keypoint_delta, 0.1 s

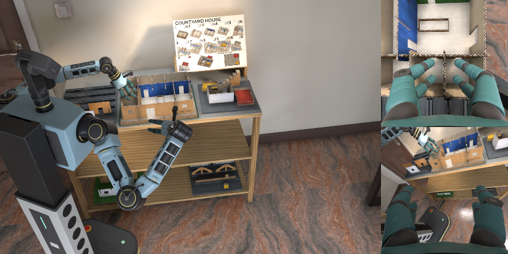R -150 1036 1217, -35 54 77, 93 32 20, 112, tips 19 -66 131, 19 66 131, -19 66 131, -19 -66 131. L -372 1178 1665, 44 90 9, 11 4 -99, 35, tips 19 26 130, 19 -26 131, -19 -25 131, -19 25 130. Base. Camera 1307, -3 65 76, 100 4 0

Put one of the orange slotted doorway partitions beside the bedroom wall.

R500500500i500500500m500500500 L488450499499501494498502503t500500500i500500500m500499500r500501500 B500500500
